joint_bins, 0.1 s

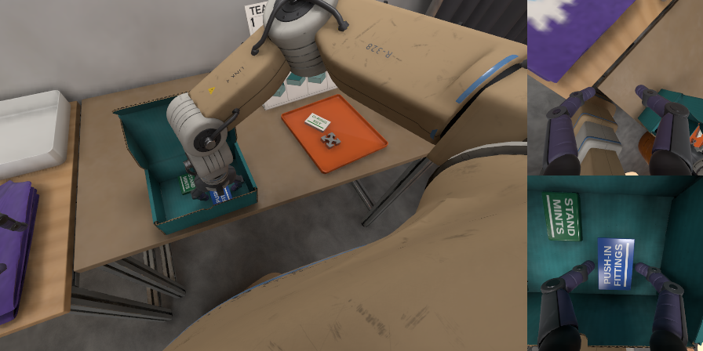R joints 89 3 -121 91 -61 -15 -79, 398 -119 21, 22 -5 -97, -22 -98 0, 61, tips 0 -39 146, 0 38 146. L joints 109 49 -122 116 -48 -11 -81, 441 270 147, 37 -19 -91, 52 -77 38, 60, tips 0 39 146, 0 -38 146. Torso joints 535. Base. Head -34 57. Camera 77 -38 590, 44 -31 -84, -56 -83 0

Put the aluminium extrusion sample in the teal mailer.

131 129 130 131 126 129 130 124 128 128 128 128 128 128 128 128 128 128 128 128 128 121 128 128 128 128 128 128 128 128 128 128 128 128
